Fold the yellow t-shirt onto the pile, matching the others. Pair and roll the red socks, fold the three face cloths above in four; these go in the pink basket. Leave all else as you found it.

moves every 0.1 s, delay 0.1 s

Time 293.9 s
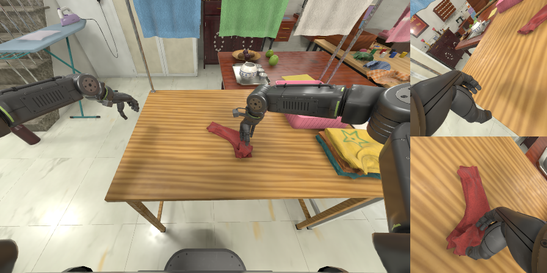C548 R541617351502586449497551586045t513510605i518569606m504568605r490568602l477570592e591542301 L420603377500600500450500413046t512490605i518431605m503431605r489431602l477429592e390546286 E500548

R500499499501500500500
hold
hold
hold
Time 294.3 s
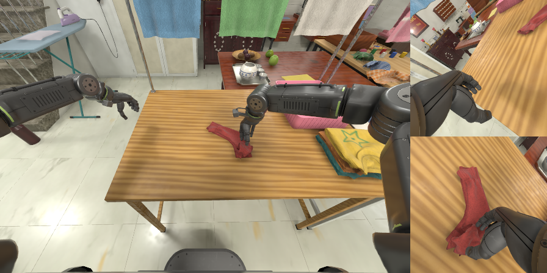C548 R541617351503587450497550586045t513510605i518569606m504568605r490568602l477570592e592542301 L420603377500600500450500413046t512490605i518431605m503431605r489431602l477429592e390546286 E500548

hold
R501498498503501501500
R501497497506501501500
R501495495511502500500
R501494492514502500500
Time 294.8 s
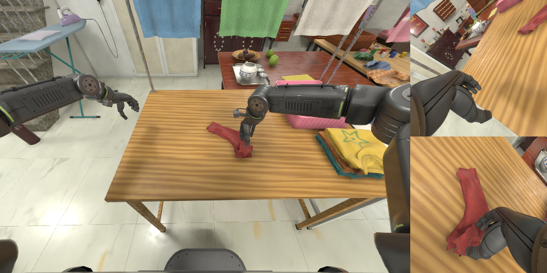C548 R541616350502588453497547588045t513510605i518569606m504568605r490568602l477570592e593542301 L420603377500600500450500413046t512490605i518431605m503431605r489431602l477429592e390546286 E500548

R500493491516503500500
R500493491517503501500
R500494491518503501500
R500496490518502501500
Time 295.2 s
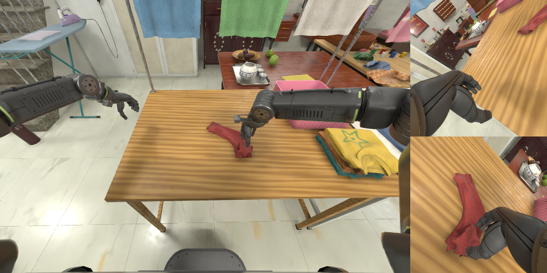C548 R541615349501595468500532595045t513510605i518569606m504568605r490568602l477570592e597540297 L420603377500600500450500413046t512490605i518431605m503431605r489431602l477429592e390546286 E500548

R500498490518502500500
R500499489518502500500e510501492
R500499489519502500500
R500500489519502500500
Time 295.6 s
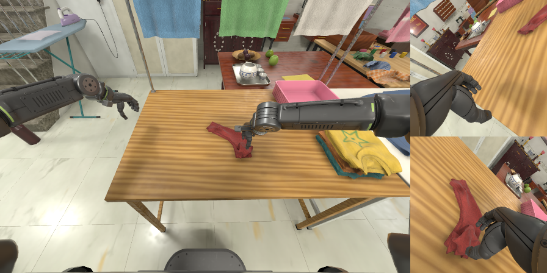C548 R541614347500599488502512599045t513510605i518569606m504568605r490568602l477570592e601539294 L420603377500600500450500413046t512490605i518431605m503431605r489431602l477429592e390546286 E500548

R500500489518502500500
R500501489518502500500
R500502488518502499500
R500503488518502499500
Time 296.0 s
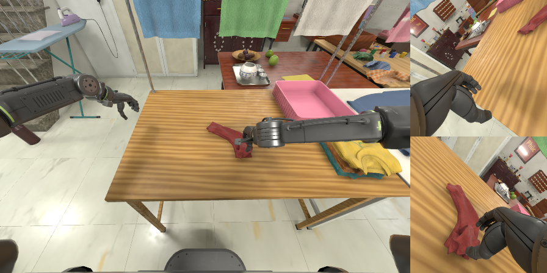C548 R541615344500600507504493600045t513510605i518569606m504568605r490568602l477570592e605542292 L420603377500600500450500413046t512490605i518431605m503431605r489431602l477429592e390546286 E500548

R500503489516502500500e501513500
R500502491513502500500
hold
hold
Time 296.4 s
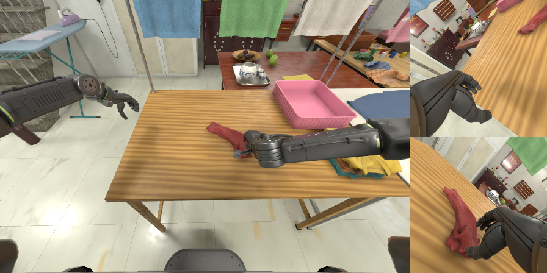C548 R541615342501597524506476597045t513510605i518569606m504568605r490568602l477570592e606546291 L420603377500600500450500413046t512490605i518431605m503431605r489431602l477429592e390546286 E500548

hold
R500500499501500500500
R500500499
hold
